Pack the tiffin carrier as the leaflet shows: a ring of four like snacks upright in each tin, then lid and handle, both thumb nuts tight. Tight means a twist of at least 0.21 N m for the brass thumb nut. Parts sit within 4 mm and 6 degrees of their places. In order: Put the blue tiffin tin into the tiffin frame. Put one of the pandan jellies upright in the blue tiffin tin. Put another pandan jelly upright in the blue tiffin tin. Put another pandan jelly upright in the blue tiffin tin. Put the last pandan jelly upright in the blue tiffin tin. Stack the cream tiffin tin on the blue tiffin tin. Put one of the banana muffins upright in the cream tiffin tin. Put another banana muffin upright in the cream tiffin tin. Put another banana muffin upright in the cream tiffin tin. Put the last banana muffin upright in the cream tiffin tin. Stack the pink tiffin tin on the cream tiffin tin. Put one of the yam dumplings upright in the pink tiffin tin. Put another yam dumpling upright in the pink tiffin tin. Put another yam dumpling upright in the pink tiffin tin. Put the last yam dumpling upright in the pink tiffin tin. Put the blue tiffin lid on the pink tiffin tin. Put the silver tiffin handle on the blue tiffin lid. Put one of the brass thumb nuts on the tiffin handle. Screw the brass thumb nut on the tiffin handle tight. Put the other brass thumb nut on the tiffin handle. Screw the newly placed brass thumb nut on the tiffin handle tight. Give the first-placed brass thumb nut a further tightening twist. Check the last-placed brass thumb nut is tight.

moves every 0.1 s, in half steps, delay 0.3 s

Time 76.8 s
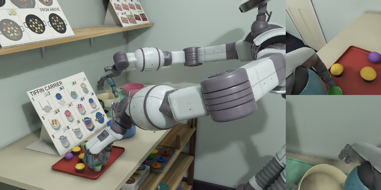C517 R445642718500600500439500579119t521463638i530652638m506652639e575584725 L457653518491596526580491560015t522468653i523419654m509446588e551557436

L500480500m500500496
L498460506e503482497
L491442529m500500497
L483436556m500499498
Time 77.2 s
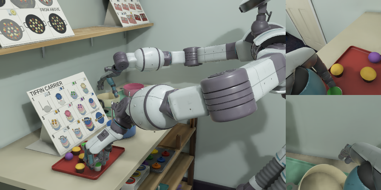C517 R445642718500600500439500579119t521463638i530652638m506652639e575584725 L457653518491596526580491560014t522467653i523420654m509446584e551557436

L477448579
L473462595499502497500e433480558
L470474602e428480567
L469480606500504500500e427484575
